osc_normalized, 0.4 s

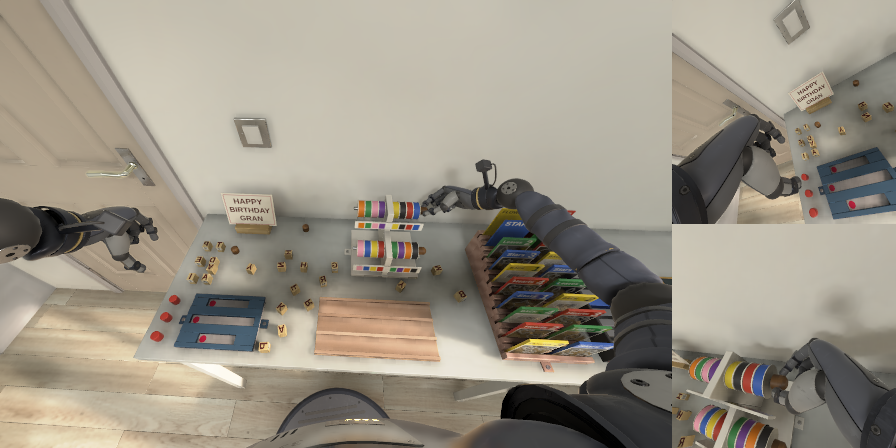R 597 -343 964, -3 78 -62, 95 -17 -26, 10, tips 15 30 124, 15 63 125, 7 45 63, -10 42 56, -22 42 51. L 440 320 1106, 0 0 -100, -100 0 0, 38, tips 15 -10 124, 15 -83 125, 6 -43 74, -10 -41 66, -22 -40 59. Base. Camera 126 -10 1507, 64 -8 -77, -13 -99 0

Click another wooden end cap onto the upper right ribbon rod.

[0.011, 0.042, 0.003, 0.000, 0.000, 0.000, 1.00, 0.019, 0.115, -0.051, 0.024, -0.105, -0.052, 0.000, 0.000, 0.000, 0.001, 0.005, 0.007, 0.004, -0.006, 0.007, 0.000, 0.000, 0.000, 0.000, 0.000, 0.000, 0.20, 0.000, 0.000, 0.000, 0.000, 0.000, 0.000, 0.000, 0.000, 0.000, 0.000, 0.000, 0.000, 0.000, 0.000, 0.000, 0.000, 0.000, 0.000]
